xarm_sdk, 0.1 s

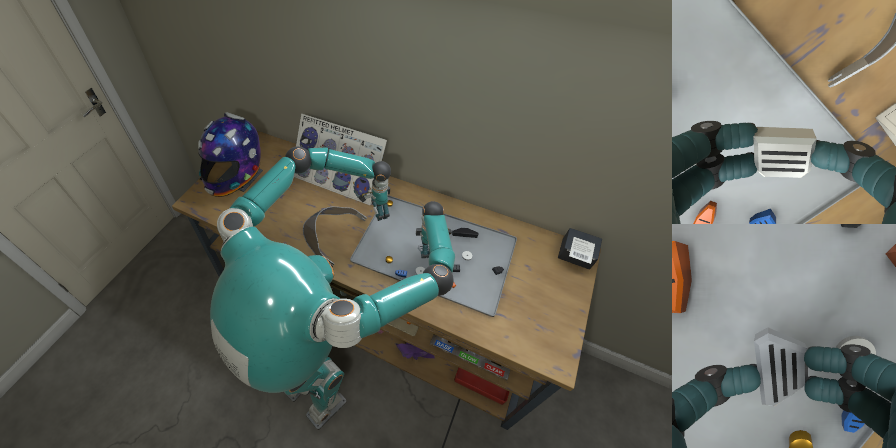R 583 -152 858, 0 0 -100, -72 -69 0, 28, tips 0 -24 129, 12 21 130, -12 21 130. L 564 76 923, 1 2 -100, 47 88 2, 32, tips 0 25 129, 12 -24 130, -12 -24 130. Base. Camera -276 -587 2211, 42 46 -79, 70 -72 -5
right.set_servo_cartesian([583.4, -151.8, 857.7, -179.8, 0.1, -46.2])
right.set_gripper_position(187)
right.move_thumb(0.0, -23.5, 128.9)
right.move_index(11.5, 21.3, 130.4)
right.move_middle(-11.5, 21.3, 130.4)
left.set_servo_cartesian([564.4, 75.9, 922.9, 178.6, -0.4, 151.9])
left.set_gripper_position(218)
left.move_thumb(0.0, 25.1, 128.8)
left.move_index(11.5, -24.4, 129.6)
left.move_middle(-11.5, -24.4, 129.6)
base.move(0.0, 0.0, 0.0)

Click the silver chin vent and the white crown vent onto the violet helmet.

right.set_servo_cartesian([583.6, -166.0, 878.3, -179.9, 0.2, -46.2])
right.set_gripper_position(88)
right.move_thumb(0.0, -11.0, 122.2)
right.move_index(11.5, 9.9, 125.0)
right.move_middle(-11.5, 9.9, 125.3)
left.set_servo_cartesian([569.1, 99.0, 978.0, 178.5, -0.6, 151.9])
left.set_gripper_position(121)
left.move_thumb(0.0, 12.3, 123.2)
left.move_index(11.5, -13.7, 125.7)
left.move_middle(-11.5, -13.7, 125.7)
